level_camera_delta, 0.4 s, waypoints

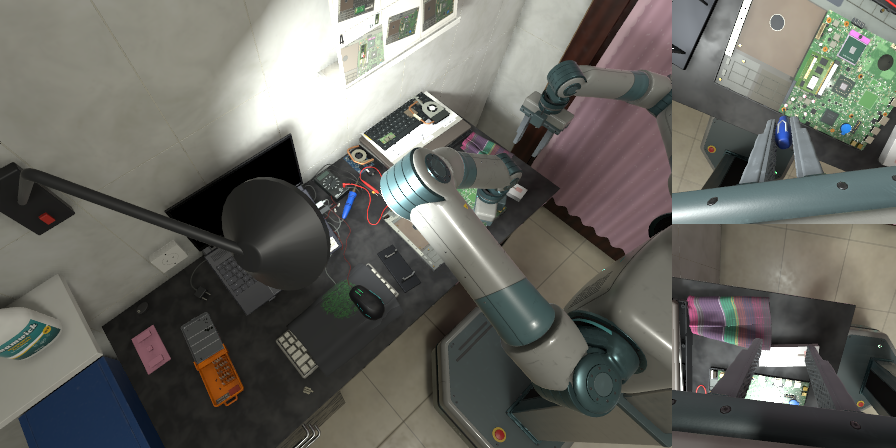R 545 984 785, 0 100 0, 64 0 -77, 60. L 344 1016 530, 0 100 0, 29 0 96, 19. Base. Camera 1131, -5 88 47, 100 5 0

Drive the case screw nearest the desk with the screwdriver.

R499500500 L501502501500616500481 B500500500
